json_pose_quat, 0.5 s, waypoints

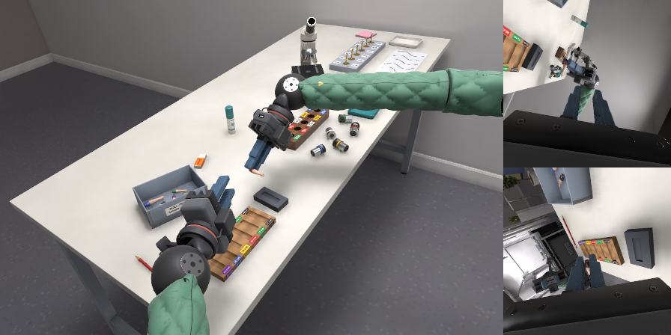R 1007 -38 118, -6 81 -59, -10 -59 -80, 10. L 934 104 184, 49 -87 -2, 21 10 97, 22. Camera 497 422 641, 59 -53 -61, -71 -70 -8
{"right": {"position": [1.007, -0.038, 0.118], "rotation": [0.452, -0.890, 0.030, 0.050], "gripper": 0.010}, "left": {"position": [0.934, 0.104, 0.184], "rotation": [0.694, 0.665, 0.259, 0.097], "gripper": 0.022}}

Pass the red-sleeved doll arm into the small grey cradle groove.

{"right": {"position": [1.005, -0.051, 0.088], "rotation": [0.188, -0.982, -0.003, 0.022], "gripper": 0.008}, "left": {"position": [0.935, 0.104, 0.185], "rotation": [0.694, 0.665, 0.258, 0.097]}}
